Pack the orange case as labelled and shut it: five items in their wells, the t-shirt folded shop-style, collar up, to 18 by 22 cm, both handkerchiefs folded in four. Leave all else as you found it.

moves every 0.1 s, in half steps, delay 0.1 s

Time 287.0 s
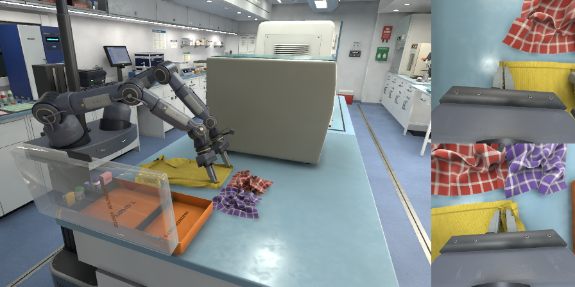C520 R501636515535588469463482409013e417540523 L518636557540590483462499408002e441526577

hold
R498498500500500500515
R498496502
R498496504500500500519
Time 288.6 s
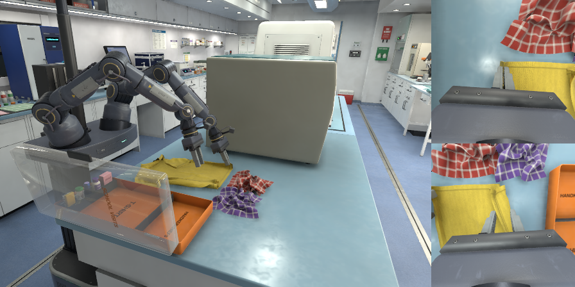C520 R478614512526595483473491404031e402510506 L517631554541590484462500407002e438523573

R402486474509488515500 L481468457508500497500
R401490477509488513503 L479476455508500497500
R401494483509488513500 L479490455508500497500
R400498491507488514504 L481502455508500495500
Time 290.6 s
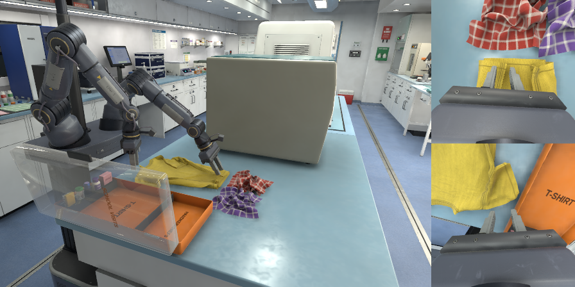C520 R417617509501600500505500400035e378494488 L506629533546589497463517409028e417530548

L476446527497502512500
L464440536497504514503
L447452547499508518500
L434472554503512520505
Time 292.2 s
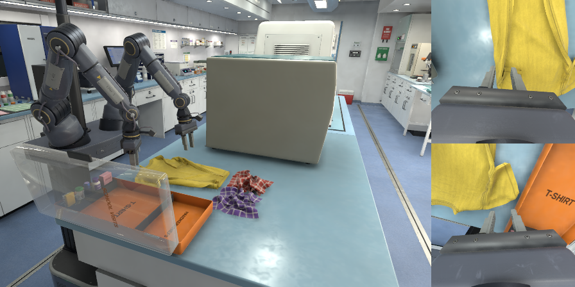C520 R417617509501600500505500400035e378494488 L470615561514599495443504418033e412497571

hold
R498500504
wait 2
L498498502
hold
L487498509502502502503
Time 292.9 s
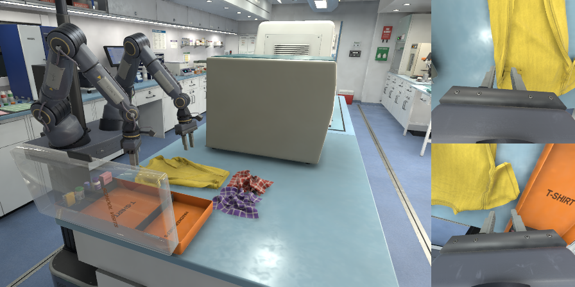C520 R417617510500600500505500400035e378494488 L470615561514599495443504418033e412497571

R500498500500500502500 L465498522502504506500
L456496527501504508500
R498498502 L462498524502504506500
L475498516502504504500
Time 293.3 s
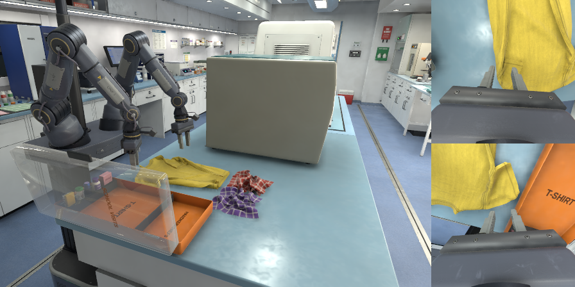C520 R417617510499600500505500400035e378494488 L462615565509600496440502420036e410494575

hold
hold
hold
L487512487502500502497
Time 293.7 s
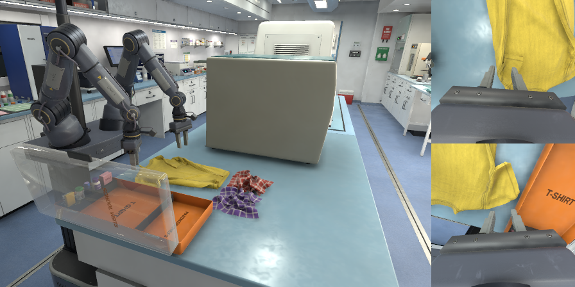C520 R417617510500600500505500400035e378494488 L461615566508600497439502421036e410493575

L474526474502502504500
L462546461504502506500
L461560459503502508500
L468576466503504508500
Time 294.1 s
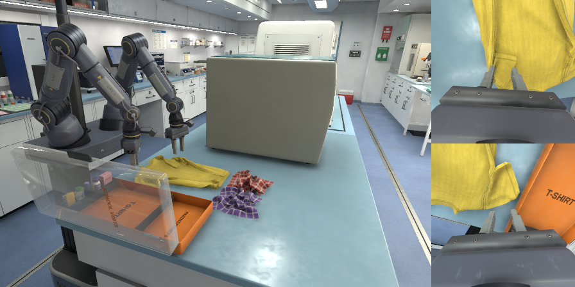C520 R417617510500600500505500400035e378494488 L454624559503600499438502421033e411499567

L479580479501504508494e535560460
L491562489e528548474
L494538496e521528489
L498516500
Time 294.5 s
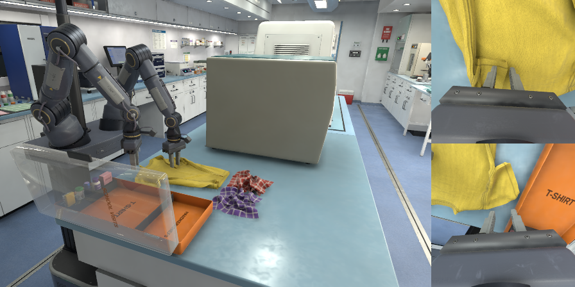C520 R417617510500600500505500400035e378494488 L452638555500600500437500423027e417509561

L498504502
hold
hold
L500498502500500500491
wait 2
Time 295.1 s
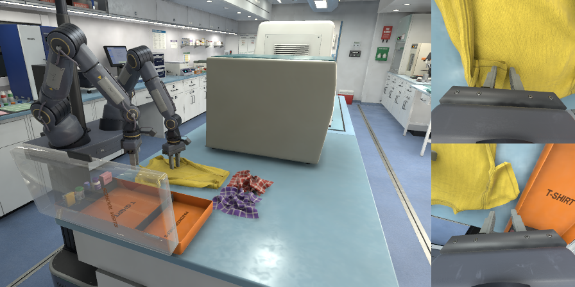C520 R417617510500600500505500400035e378494488 L452639555500600500437500423027e417510561

L498500500
L498500500500500500494
hold
hold
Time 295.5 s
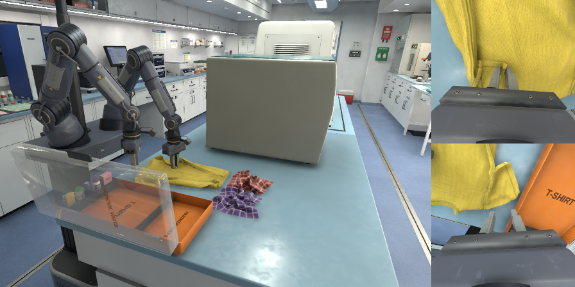C520 R417617510500600500505500400035e378494488 L452639555500600500437500423012e417510561

hold
L498500502500500500495
hold
hold
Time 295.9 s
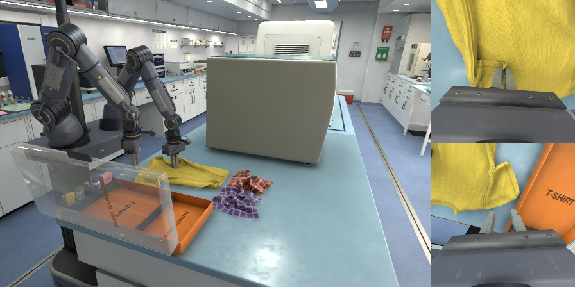C520 R417617510500600500505500400035e378494488 L452639555500600500437500423006e417510561

hold
L498498502500500500495
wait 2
L500500500
hold
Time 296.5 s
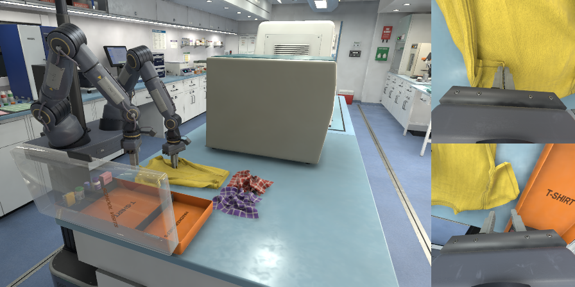C520 R417617510500600500505500400035e378494488 L452639555500600501437500423002e417510561

hold
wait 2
L496490500
L494478498498500500500
L491474491496506500500
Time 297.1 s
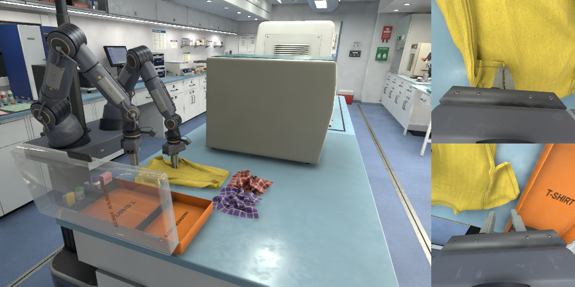C520 R417617510500600500505500400035e378494488 L451637555500600500437500423002e416508561

L487478485492514499500
L483484483490522501500
L479490483490526503500
L477496478488530503500
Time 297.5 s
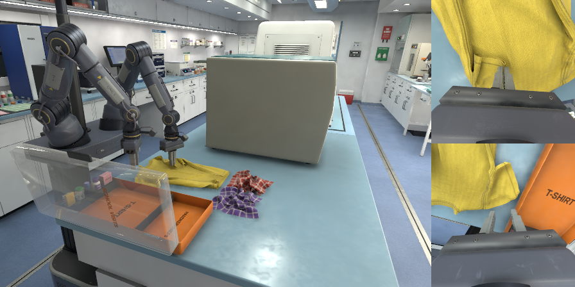C520 R417617510500600500505500400035e378494488 L448633552499600495428495431002e416504566

L475498476488530503500
L473504476488528501500
L472508474486528499500
L473512476488526499500
